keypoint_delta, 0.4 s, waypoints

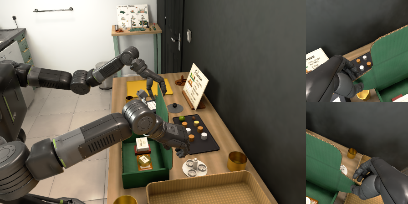R 49 509 565, -4 95 31, 99 0 14, 15, tips 15 33 125, 21 63 125, 4 62 125, -12 62 122, -28 64 109. L 3 519 901, 4 95 -30, -99 0 -13, 13, tips 15 -32 124, 21 -60 126, 4 -60 126, -12 -62 122, -28 -64 109. Base. Camera 731, -1 51 86, 100 3 0

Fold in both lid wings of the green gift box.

R499512504514501503485501499t500508500i500492500m500492500r500491500l500490500 L500502499513500502487500498t499493500i500510500m500509500r500508500l500509500 B500500500
